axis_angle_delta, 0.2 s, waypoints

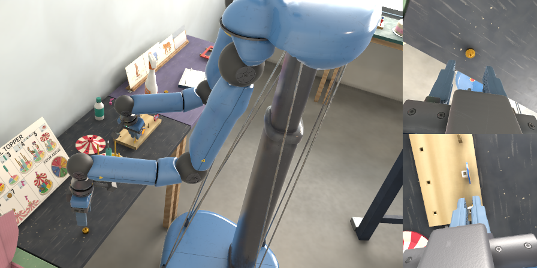R 415 -189 54, -12 -39 -91, -95 31 0, 10. L 482 291 92, 2 -3 -100, 9 -100 3, 46. Base. Camera 162 1113 1141, -1 -78 -62, -99 -8 12

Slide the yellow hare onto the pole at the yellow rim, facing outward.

right position: 0.0 0.0 1.1; gripper: 0.7
left position: 0.0 0.0 0.0
